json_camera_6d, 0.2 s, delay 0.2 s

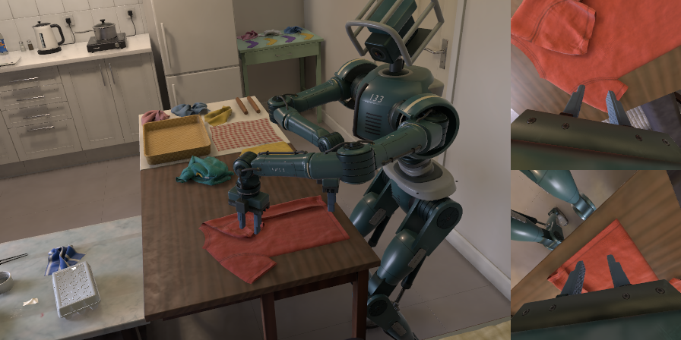R 242 105 1412, 9 87 48, -23 49 -84, 41. L -16 167 1314, 3 87 50, 85 24 -46, 40. Base. Camera 1656, -9 -87 -48
{"right": {"position": [0.242, 0.105, 1.412], "rotation": [0.970, 0.032, -0.241, -0.226, 0.487, -0.844], "gripper": 0.041}, "left": {"position": [-0.016, 0.167, 1.314], "rotation": [0.520, -0.440, 0.732, 0.854, 0.240, -0.462], "gripper": 0.040}, "base": [0.000, 0.000, 0.000]}

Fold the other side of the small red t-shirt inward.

{"right": {"position": [0.256, 0.122, 1.391], "rotation": [0.995, -0.086, -0.042, 0.004, 0.478, -0.878], "gripper": 0.035}, "left": {"position": [-0.006, 0.190, 1.287], "rotation": [0.618, -0.413, 0.669, 0.784, 0.266, -0.560], "gripper": 0.039}, "base": [0.000, 0.000, 0.000]}
